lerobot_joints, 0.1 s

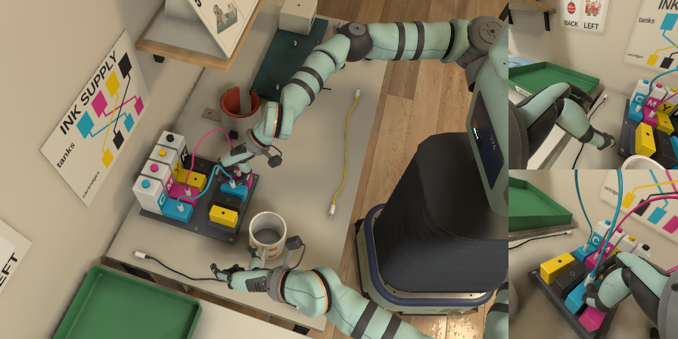R joints 105 28 -78 62 82 -63 94, 709 59 874, 2 36 -93, 100 -6 0, 1, tips 15 29 90, 15 49 91, 6 37 56. L joints 82 80 -67 95 69 -30 110, 700 257 926, 37 -71 -60, -89 -46 0, 48, tips 13 2 104, 12 -80 104, 5 -37 62. Torso joints 130. Base. Camera 652 519 1739, 1 -50 -87, -100 -1 0
{"right_j1.pos": 105.2, "right_j2.pos": 27.7, "right_j3.pos": -77.6, "right_j4.pos": 62.0, "right_j5.pos": 82.2, "right_j6.pos": -62.6, "right_j7.pos": 93.8, "right_grip.pos": 1, "right_thumb_x.pos": 14.6, "right_thumb_y.pos": 29.1, "right_thumb_z.pos": 90.3, "right_index_x.pos": 15.3, "right_index_y.pos": 48.6, "right_index_z.pos": 91.1, "right_middle_x.pos": 5.5, "right_middle_y.pos": 36.8, "right_middle_z.pos": 55.8, "left_j1.pos": 82.0, "left_j2.pos": 79.7, "left_j3.pos": -66.7, "left_j4.pos": 95.4, "left_j5.pos": 68.5, "left_j6.pos": -30.1, "left_j7.pos": 110.1, "left_grip.pos": 59, "left_thumb_x.pos": 12.5, "left_thumb_y.pos": 1.9, "left_thumb_z.pos": 103.8, "left_index_x.pos": 12.4, "left_index_y.pos": -80.4, "left_index_z.pos": 104.4, "left_middle_x.pos": 5.0, "left_middle_y.pos": -36.5, "left_middle_z.pos": 61.9, "t1.pos": 130.1, "forward.pos": 0.0, "left.pos": 0.0, "turn_left.pos": 0.0}

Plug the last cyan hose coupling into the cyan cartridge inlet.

{"right_j1.pos": 105.4, "right_j2.pos": 27.1, "right_j3.pos": -79.2, "right_j4.pos": 61.1, "right_j5.pos": 82.5, "right_j6.pos": -61.1, "right_j7.pos": 93.5, "right_grip.pos": 0, "right_thumb_x.pos": 15.6, "right_thumb_y.pos": 41.1, "right_thumb_z.pos": 84.3, "right_index_x.pos": 17.3, "right_index_y.pos": 37.6, "right_index_z.pos": 85.1, "right_middle_x.pos": 5.5, "right_middle_y.pos": 36.8, "right_middle_z.pos": 54.4, "left_j1.pos": 81.9, "left_j2.pos": 79.4, "left_j3.pos": -66.8, "left_j4.pos": 95.0, "left_j5.pos": 68.7, "left_j6.pos": -29.9, "left_j7.pos": 109.8, "left_grip.pos": 59, "left_thumb_x.pos": 12.4, "left_thumb_y.pos": 1.4, "left_thumb_z.pos": 103.4, "left_index_x.pos": 12.4, "left_index_y.pos": -81.0, "left_index_z.pos": 104.7, "left_middle_x.pos": 4.8, "left_middle_y.pos": -36.6, "left_middle_z.pos": 61.8, "t1.pos": 130.4, "forward.pos": 0.0, "left.pos": 0.0, "turn_left.pos": 0.0}
